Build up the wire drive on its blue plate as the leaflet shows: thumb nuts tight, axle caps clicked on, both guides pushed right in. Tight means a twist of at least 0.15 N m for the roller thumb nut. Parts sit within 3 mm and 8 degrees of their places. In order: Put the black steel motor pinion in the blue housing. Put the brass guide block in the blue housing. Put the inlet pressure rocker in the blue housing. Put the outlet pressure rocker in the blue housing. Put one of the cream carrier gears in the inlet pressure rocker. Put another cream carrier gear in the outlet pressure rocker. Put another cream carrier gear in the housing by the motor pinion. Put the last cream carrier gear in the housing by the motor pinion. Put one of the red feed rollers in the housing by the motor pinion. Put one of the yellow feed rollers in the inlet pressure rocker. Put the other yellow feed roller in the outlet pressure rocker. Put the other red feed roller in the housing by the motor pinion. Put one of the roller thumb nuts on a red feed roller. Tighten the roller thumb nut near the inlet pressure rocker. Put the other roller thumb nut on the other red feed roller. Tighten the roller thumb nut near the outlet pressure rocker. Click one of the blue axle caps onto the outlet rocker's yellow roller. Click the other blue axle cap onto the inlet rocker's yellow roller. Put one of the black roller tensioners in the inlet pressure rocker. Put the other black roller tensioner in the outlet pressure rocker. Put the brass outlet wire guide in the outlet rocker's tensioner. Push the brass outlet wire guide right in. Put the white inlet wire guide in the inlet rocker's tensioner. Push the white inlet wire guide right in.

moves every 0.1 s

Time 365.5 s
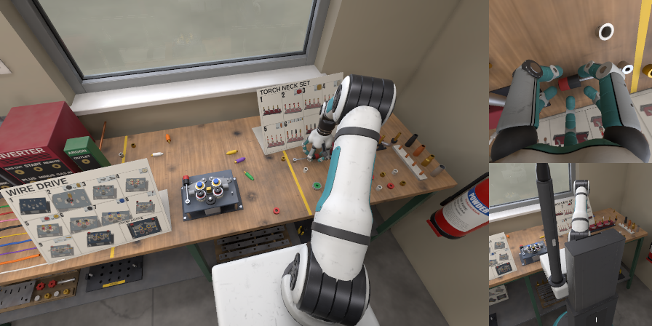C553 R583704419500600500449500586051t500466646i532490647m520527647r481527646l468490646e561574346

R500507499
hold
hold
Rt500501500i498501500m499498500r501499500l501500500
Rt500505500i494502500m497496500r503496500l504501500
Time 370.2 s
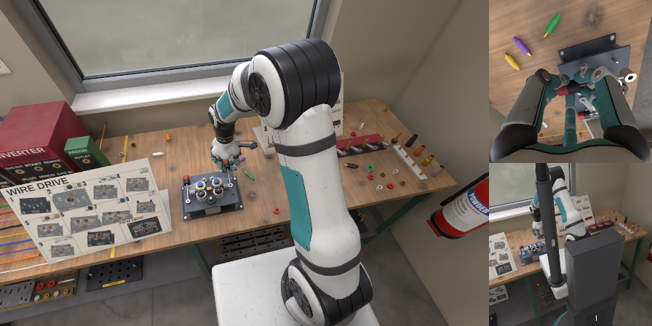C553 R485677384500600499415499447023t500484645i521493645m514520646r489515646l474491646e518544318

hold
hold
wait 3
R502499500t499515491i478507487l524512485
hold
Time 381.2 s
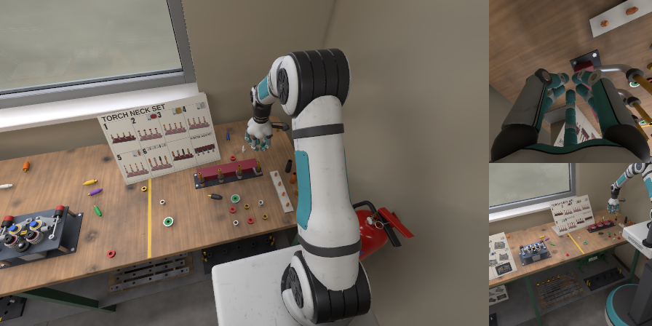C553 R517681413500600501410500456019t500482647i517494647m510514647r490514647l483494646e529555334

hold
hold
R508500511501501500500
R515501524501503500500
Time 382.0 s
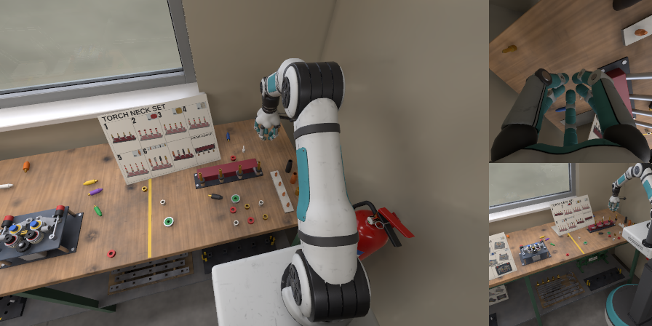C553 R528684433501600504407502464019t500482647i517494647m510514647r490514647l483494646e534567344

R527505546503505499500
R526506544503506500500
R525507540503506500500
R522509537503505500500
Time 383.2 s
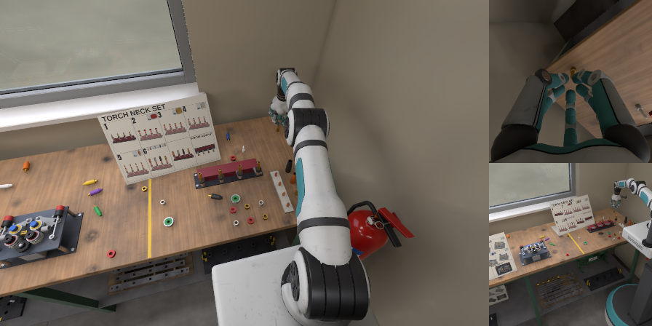C553 R545693464503599510403505477019t500482647i517494647m510514647r490514647l483494646e541604359

hold
hold
R500498498
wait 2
R500500499501501500500
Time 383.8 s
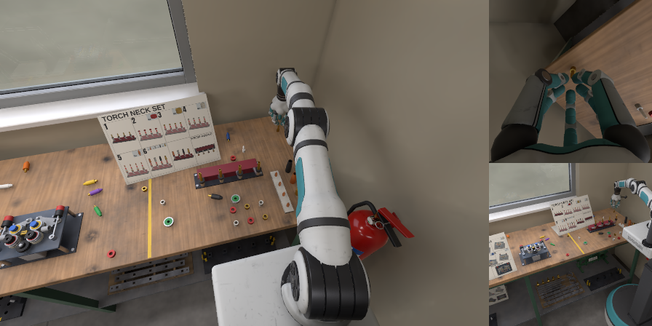C553 R545692464503599510403505477019t500482647i517494647m510514647r490514647l483494646e541603359

R500506499501506500500
R500512499500511501500
R500515498500513502500
R500515498501512501500
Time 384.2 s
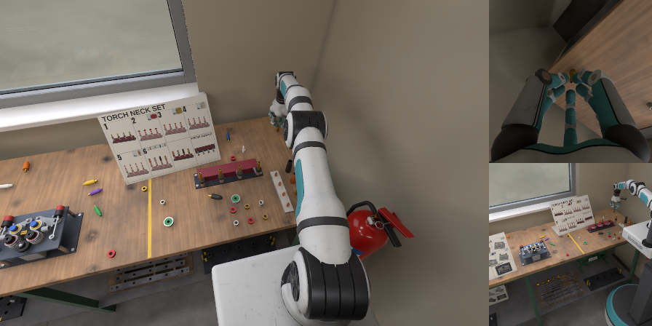C553 R545697464503599510400504491019t500482647i517494647m510514647r490514647l483494646e541607359

R500513499501508501500
R500512499
R501507499500501500500
hold
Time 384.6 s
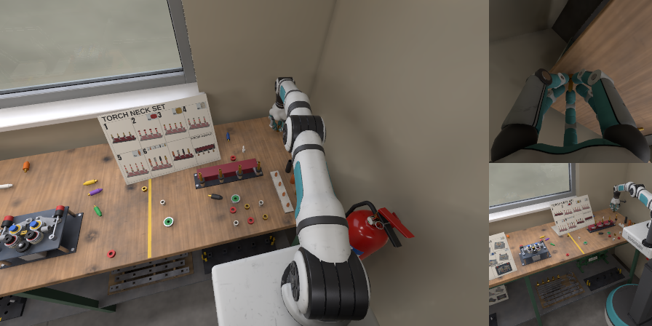C553 R545703464503599510400503499019t500482647i517494647m510514647r490514647l483494646e541611359

hold
Rt500502500i498501500m499498500r501498500l501501500
Rt500505500i495502500m497496500r503496500l504502500
Rt500505500m497496500r503496500
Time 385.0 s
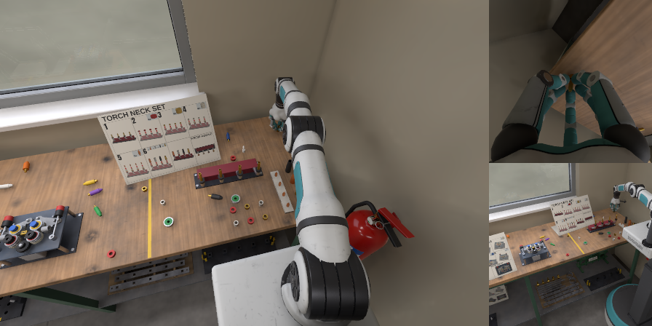C553 R545703464503599510400503499014t500485647i515495647m509512647r491512647l485495647e541611359

Rt500505500i495502500m497495500r503495500l505502500
Rt500505500i495502500m496495500r503495500l505501500
Rt500505500i495502500m496495500r503495500l505501500
Rt500506499i494502499m495493501r505494501l506502499
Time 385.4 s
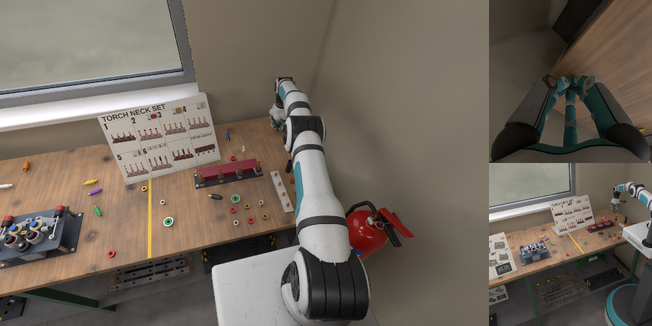C553 R545702464503599510400503499005t500489648i510497648m506509649r494509648l488496648e541611359

Rt500501499i493502501m498497500r503495501l507502501
Ri498500499m499498497r501498497l508502501
Rt500506497i493502495m494492494r506492494l506502496
Rt500510495i488504490m491488492r509488491l511504490
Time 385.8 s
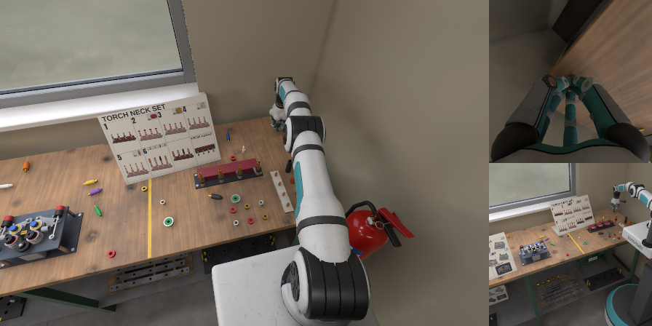C553 R545702464503599510400503499004t500489647i510497649m506508649r494508649l491497651e541611359

Rl511504489
Ri488504493m492489493l511504491
Rt500508496l511504493
hold
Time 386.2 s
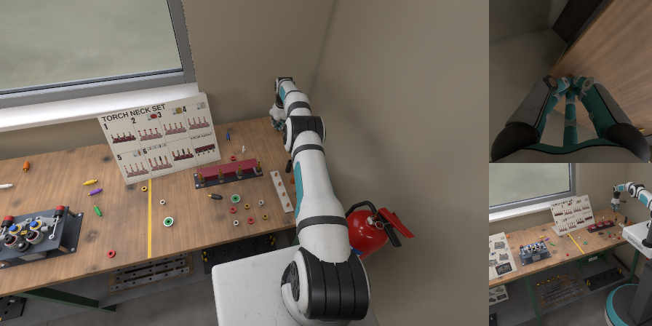C553 R545703464503599510400503499003t500490647i509497648m505507649r495507649l491497647e541611359

hold
hold
hold
R500486498
R499472497
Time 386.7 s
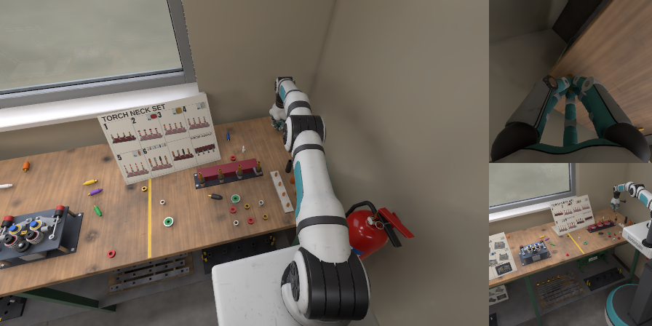C553 R545702464503599510400503499003t500490647i509497648m505507649r494507649l491497647e541609359

R494462493501501500500
R486462487502503501500
R476470480503504501500
R469481473503504501500
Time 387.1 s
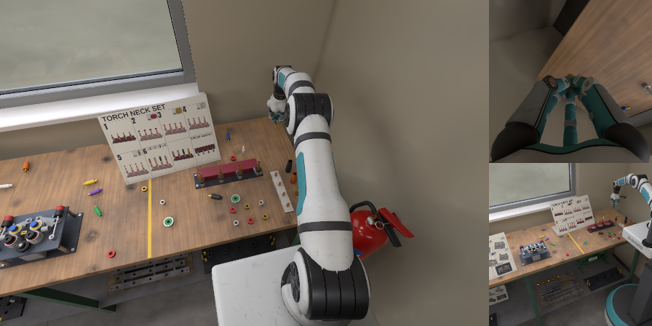C553 R539686459503599513400502502003t500490647i509497648m505507649r494507649l491497647e538588355

R464487469504505501500
R462489467504506502500
R460490466504505502500
R460490467504505502500
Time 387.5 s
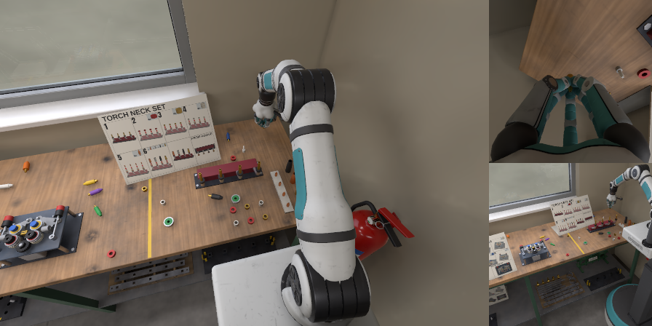C553 R522681445502598520401500510003t500490647i509497648m505507649r494507649l491497647e531568345

R460491467504506502500
R460491466504506502500
R460491466504505502500
R460491467504505503500
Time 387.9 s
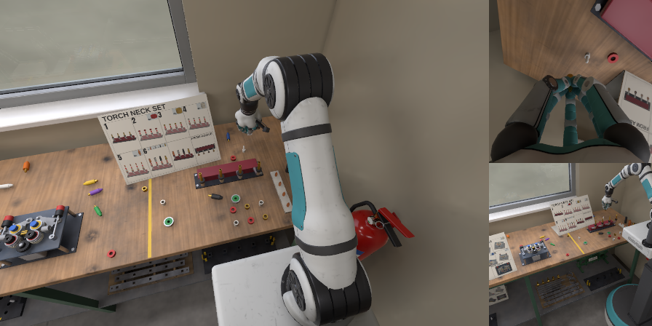C553 R504677431501596527402496519003t500490647i509497648m505507649r494507649l491497647e523556335

R461491467504505503500i488503492m493489493r509489492
R461491467504506503500
R460492466504506503500
R460494466503505503500
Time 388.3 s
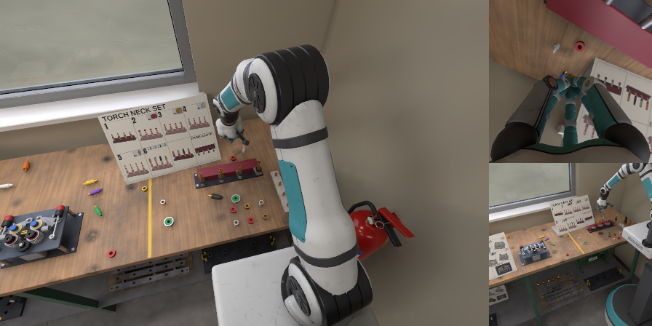C553 R485674417500594533404491527002t500490647i509497647m505507649r495507649l491497647e517549325

R460496467504505503500
R461497467504505503500
R460499466504505503500
R460501466504506503500
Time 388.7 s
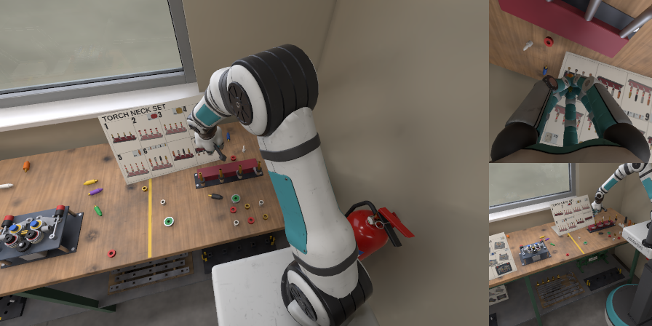C553 R467673403499592539407485533002t500490647i509497647m505507649r495507649l491497647e510546316

R461503467504506504500
R461504467504505504500
R461506467504505504500
R460508467504505504500
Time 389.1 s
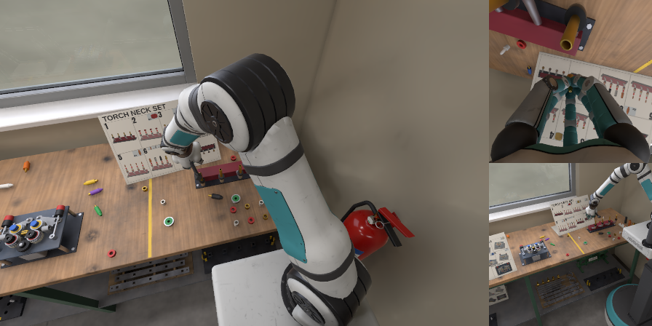C553 R449675389498589545411478540002t500490647i509497647m505507649r495507649l491497647e501546310

R461509467504505504500
R461508467504505504500
R461508466504505504500
R461508466504505504500
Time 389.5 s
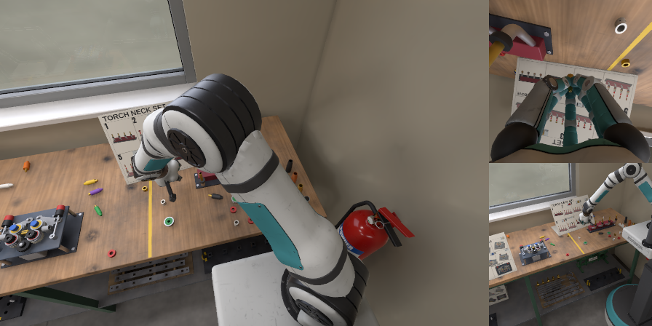C553 R431679375497586551416471545002t500490647i509497647m505507649r495507649l491497647e490550304

R461508467504505504500
R461508467504505504500
R461509467504504505500
R461509467504504505500
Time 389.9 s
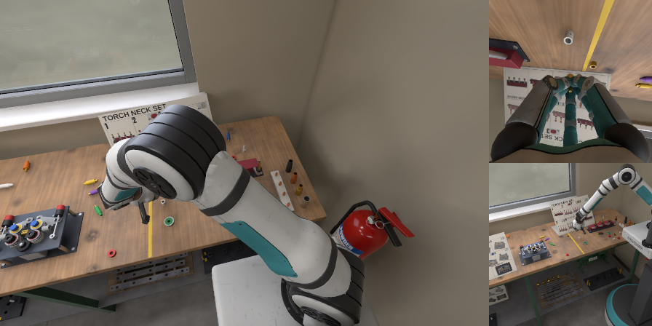C553 R413684360496582557421463549002t500490647i509497647m505507649r495507649l491497647e479557298

R462511468504504504500
R464513470504504504500
R472514476503503504500i488502494l510505494
R482515483502502503500
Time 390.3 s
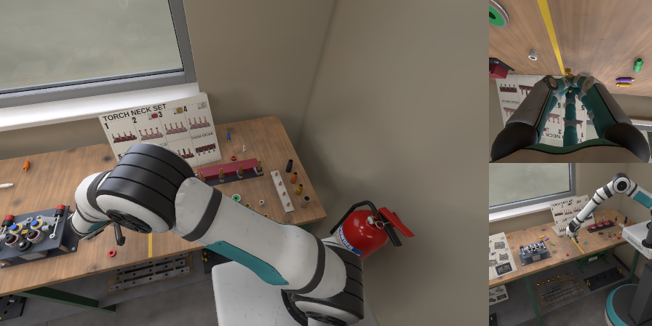C553 R398689349496579561426456551002t500490647i509497647m505507649r495507649l491497647e469567291

R491511491501501502500
hold
hold
hold
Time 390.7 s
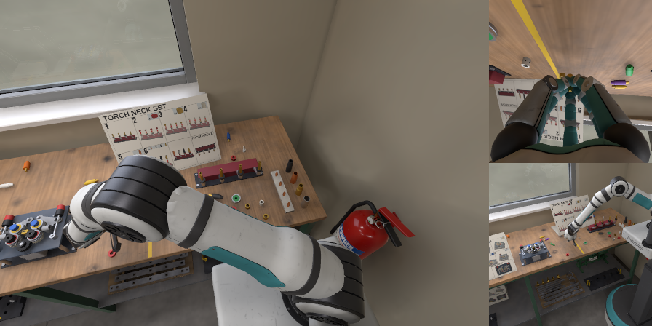C553 R394693346495578562428454552003t500490647i509497648m505507649r495507649l490497647e467570290

hold
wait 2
R502498500
Ri488503493l510503494
R502499500500501500500
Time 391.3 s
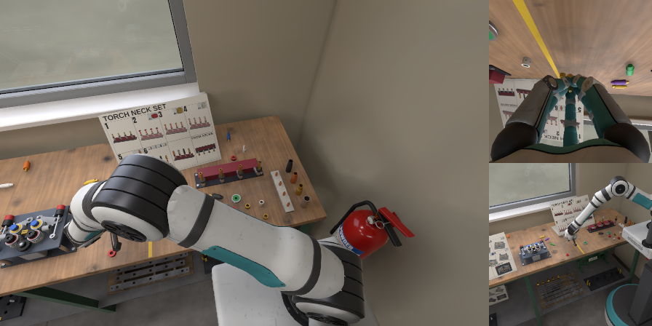C553 R395692346495578562428454552003t500490647i509497648m505507649r495507649l490497647e467570290

R501499500
hold
R501501501501499501500
R501507506501498502500
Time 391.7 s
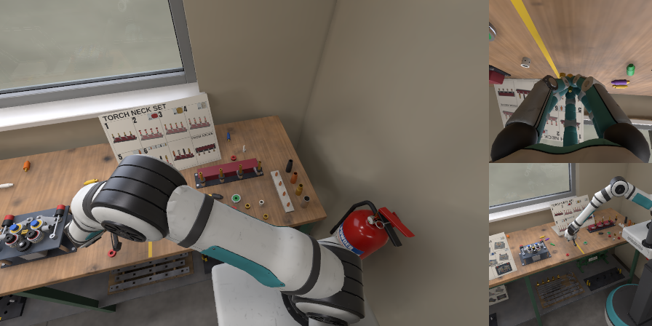C553 R394693347495578563428453552002t500490647i509497648m505507649r495507649l491496647e467570290

R500513511501497503500
R499517514501497505500
R499518514502497505500
R500514511502497504500
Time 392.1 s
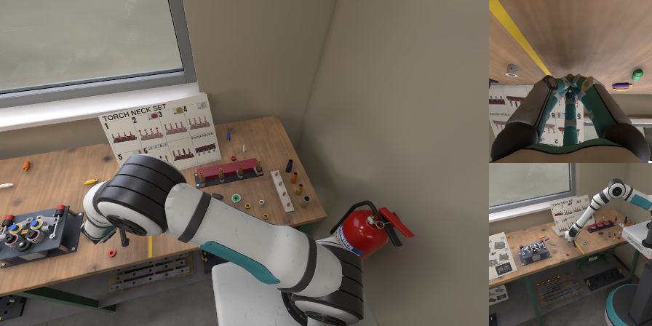C553 R393701353487576564429448547002t500490647i509497648m505507649r495507649l491496647e465574294

R500509507501497503500t500505497i492502495m496493496r506492495l507503496
R501504503t500501499i498501499m499498499r501498499l502501499
Rt500499500i501500500m500501499r500501499l499500500
Rm500501499r499501499
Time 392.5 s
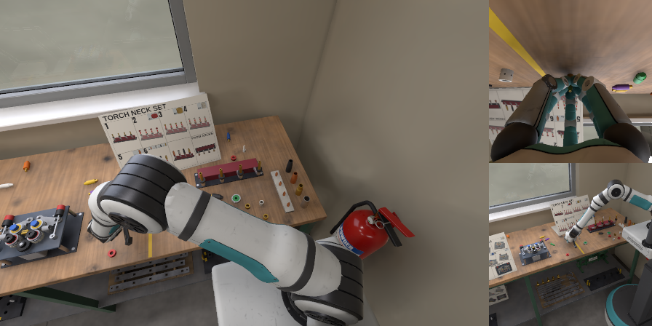C553 R393703355484575564429446545005t500489648i510496648m506508649r494509649l489496648e465576295

Rt500499500i501500500m501501499l499500500
Rr499501499
Rt500496499i503498499m502503499r498503499l496499499
Rt500493499i506498499m504506499r495507499l494498499
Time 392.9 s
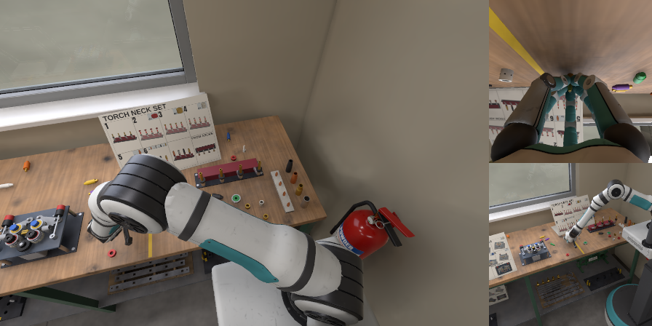C553 R393703355484575564429446545010t500486647i512496648m507510648r492510648l487496647e465576295

R501499500t500495499r496505499l495499499
Rt500498500r498503500l497499500
Ri501500500m501501500
R501501498t500501500
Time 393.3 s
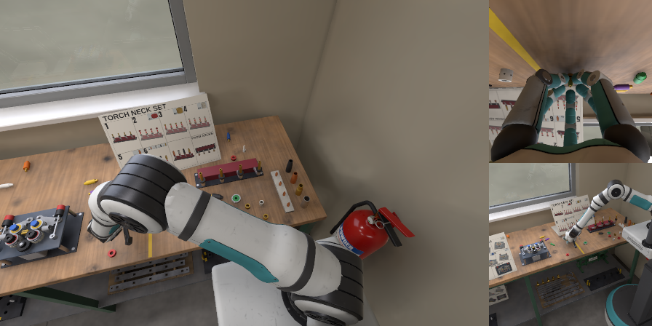C553 R393703355484575564429446545019t500482647i517494647m510514647r489514647l483495647e465576296

R502503497
R502504498i500500499r501499499
R501503498t500498500i502500499m501501499r499501499l498500500
Rt500495500i505498500m503504500r497504500l495498500
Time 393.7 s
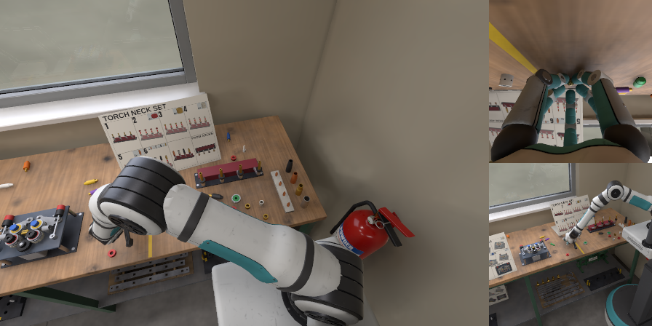C553 R393705354484575564429446545019t500482647i517495646m510514647r490514647l483494647e464577295

Rt500492500i508497500m505507500r495507500l492498500
Rt500492500
Rt500493500
Rt500494501i504499501l498499500
Ri504499501
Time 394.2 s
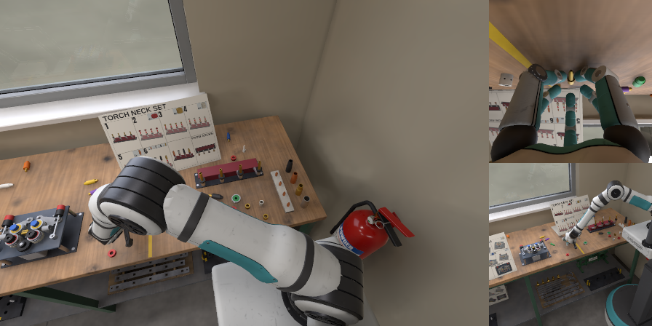C553 R393705354484575564429446545035t500475645i524493646m515521647r485521647l475492647e464577295

Rt500495502
Rt500495502
Rt500494502i504498501
Rt500494503
R502497499
R502486499i503498502
R502475500499500500500t500500501i499500501m498498500r501498500l502501500
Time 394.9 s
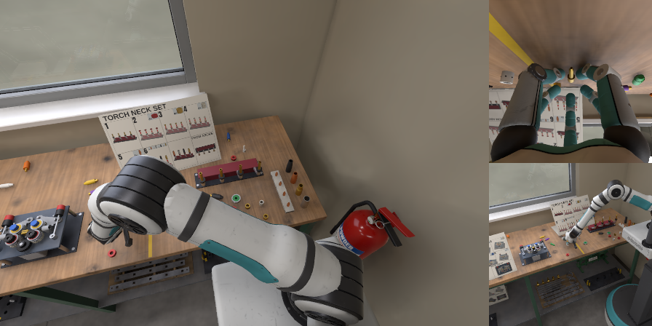C553 R393702354484575564429446545038t500471648i527491647m515521647r485521647l475492647e465575295

R501470501497500500500t500504498i498501499m498498499r501498499l502501499
R501474502493500498500t500508497i492503496m495494497r504494497l507502497
R501486504488501496500t500504499i497501499m500499500r501499500l501500500
R500497505485501496500i497501499m499498499r501499499l502500499
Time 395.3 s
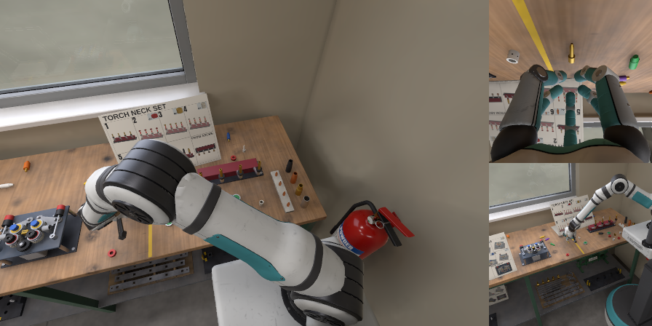C553 R393693355486582556428454551028t500477646i522493645m512517645r487517645l479493645e469568297

R500502505483500496500t500503499i494502498m497495498r503496498l505502498
R500501505483500496500t500500501i501500501m501502501r499501501l499500501
R500501505483500496500t500499501r498503502l497499502
R500502504483500496500i503499502r498503502
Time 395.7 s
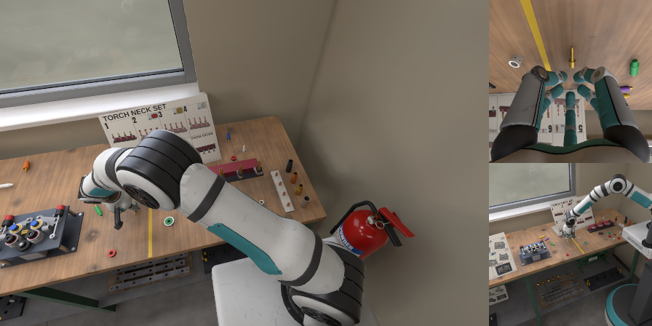C553 R393694357492594533426472561028t500477647i521493646m513517646r487517646l479493646e471571303

R500502504483500496500
R500502504483500496500
R501503503483500496500
R501502502485500497500
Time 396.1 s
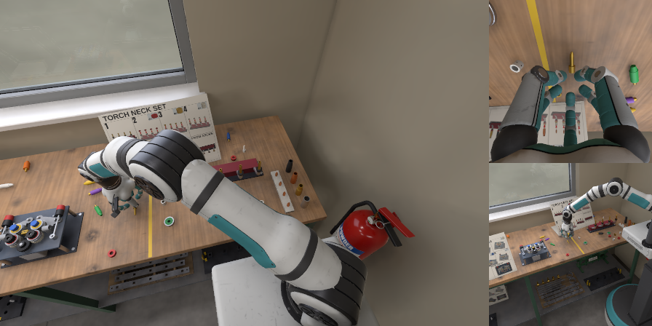C553 R393696358498599511425491565031t500477647i523493647m514519647r486519646l478493647e470579311

R501501501491500498500
hold
hold
R500505498
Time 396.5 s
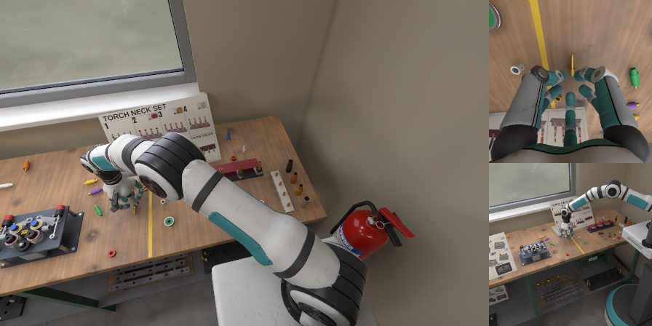C553 R393697358500600500425500566031t500477647i523493647m514519647r486519646l478493647e469583313

R500513498
R500518498
R500518498
R500516498
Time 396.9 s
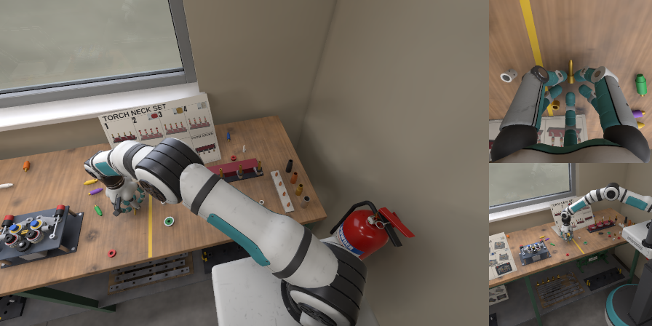C553 R392703357500600500425500566031t500477647i523493647m514519647r486519646l478493647e468588314

R501512499
R502506499
hold
hold
Rt500504500i497501500m498497500r502498500l503501500
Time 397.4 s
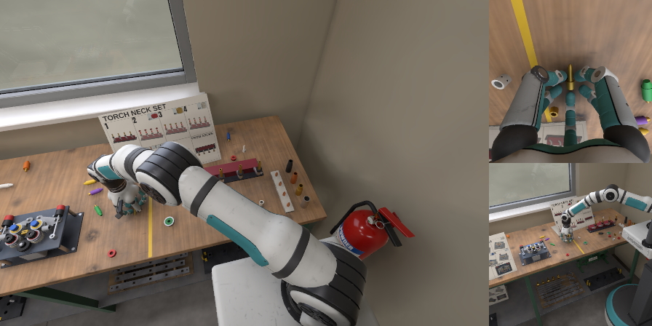C553 R392708357500600500425500566031t500477647i523493647m514519647r486519646l478493647e467590314

Rt500505500i495502500m497496500r503497500l505502500
Rt500505500m497496500r503496500
Rt500505500i495502500m497496500r503496500l505502500
Rt500505500i495501500m497496500r503496500l505502500
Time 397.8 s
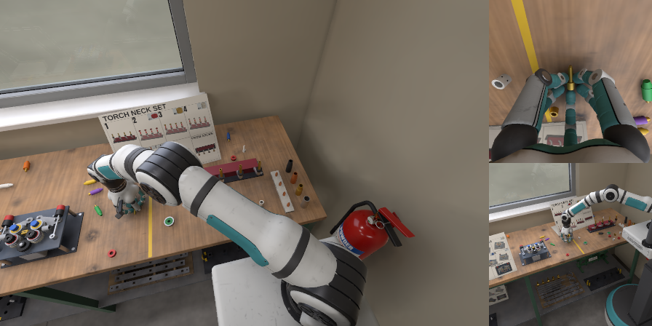C553 R392708357500600500425500566021t500482647i518495647m511515647r489515647l482494647e467590314

Rt500500499i500499500m497496500r503496500l505502500
Rm497495500r503496500l505502500
Rm497495500r503496500l506502500
Rm499499500r503495500l501500500
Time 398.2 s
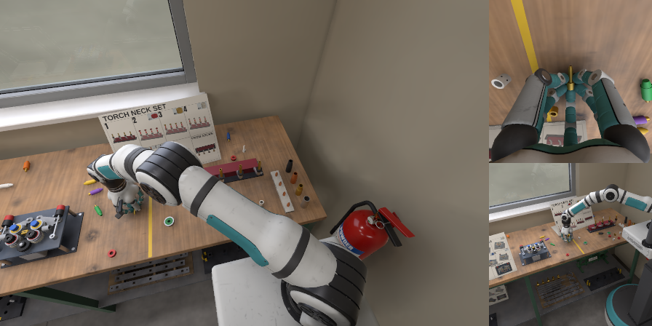C553 R392707357500600500425500566015t500482646i518494647m509512647r492511647l487496647e467590314

Rr503495500
Rt500503499i494502497m494493495r504494496l509503495
Rt500513493i480507488m486481486r512484486l522508486
Rt500522486i470510478m479473474r518475474l533512474
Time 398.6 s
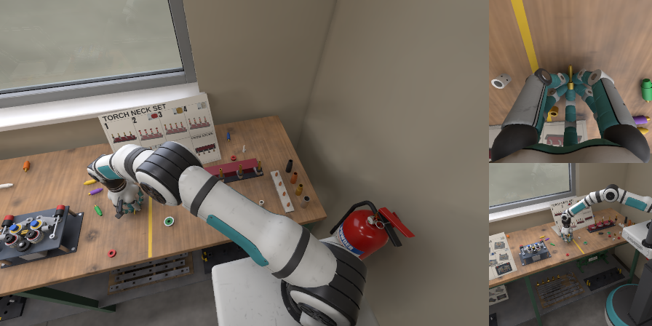C553 R392707357500600500425500566010t500483646i516494646m509509647r494508647l489495647e467590314

Rt500524484i468511475m477471470r520473471l535513470
Rt500522485i468510475
hold
Rr519473472l533514471
Rm476472470
hold
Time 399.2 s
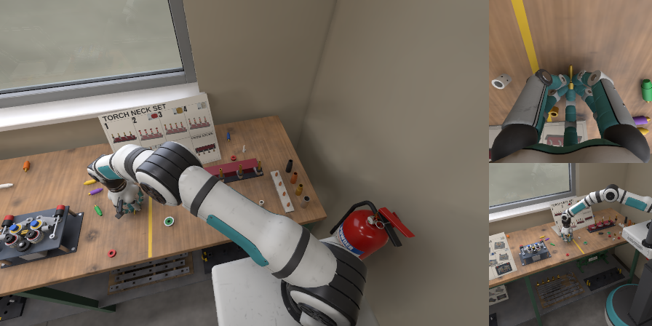C553 R392707357500600500425500566008t500485645i516496645m508509647r495508646l490495646e467590314

hold
R501487499
R502474499
R506464498501504501500
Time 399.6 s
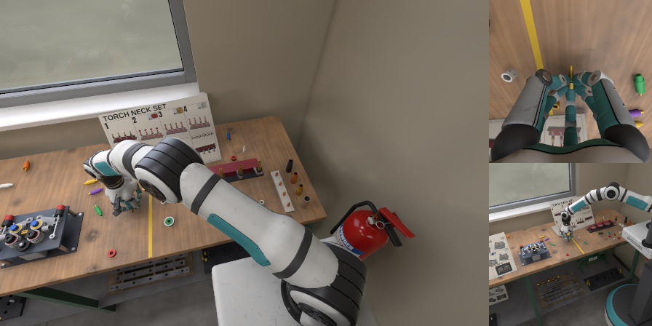C553 R393700357500600500425500566008t500485645i516496645m508509647r495508646l490495646e468586313

R512461497500509501500
R526464494500516500500i468508476l532515471
R539471492500522499500
R546477490500525500500
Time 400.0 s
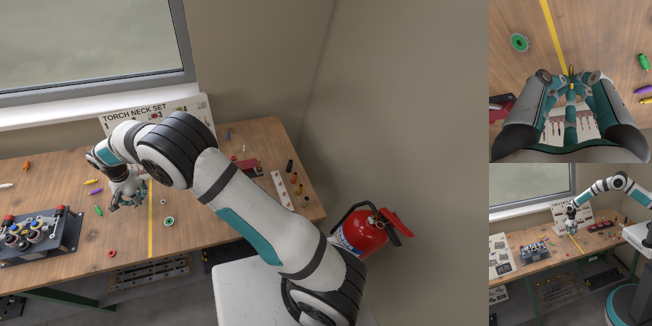C553 R405686354499600501446499584008t500485644i516495645m508509647r495508646l490496646e476568310

R548480490499525500500
R548481489499525499500
R547482489500524499500
R544484491500522500500
